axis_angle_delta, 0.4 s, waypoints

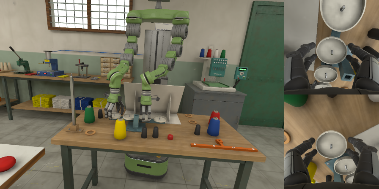R 577 -177 63, -1 0 -100, -93 37 1, 86, tips 19 -51 147, 18 51 147, -18 50 147, -18 -51 147. L 549 22 64, -1 1 -100, 95 31 0, 85, tips 19 51 147, 18 -50 147, -18 -50 147, -18 51 147. Base. Camera 1458 158 452, -95 -17 -25, -19 98 6

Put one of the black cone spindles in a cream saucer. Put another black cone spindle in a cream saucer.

right position: 0.0 0.0 0.8; gripper: 8.6; thumb: 0.0 0.0 0.0; index: 0.0 0.1 0.0; middle: 0.0 0.1 0.0; ring: 0.0 -0.1 0.0
left position: 0.0 0.0 0.2; gripper: 8.6; thumb: 0.0 0.0 0.0; index: 0.0 -0.1 0.0; middle: 0.0 -0.1 0.0; ring: 0.0 -0.1 0.0
base: 0.0 0.0 0.0
